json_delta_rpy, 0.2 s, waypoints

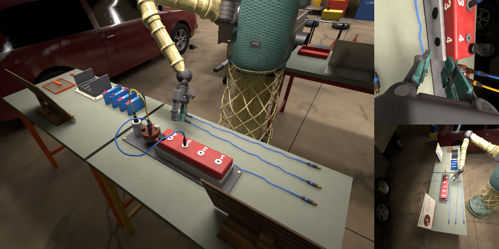R 667 -291 125, 60 7 -80, 70 -54 48, 35. Camera 1478 140 815, -71 -33 -63, -40 92 -4

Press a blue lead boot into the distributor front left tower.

{"arm": {"position": {"x": -4.1, "y": -12.3, "z": -20.3}, "rotation": {"roll": -5.3, "pitch": 6.8, "yaw": 4.2}}}
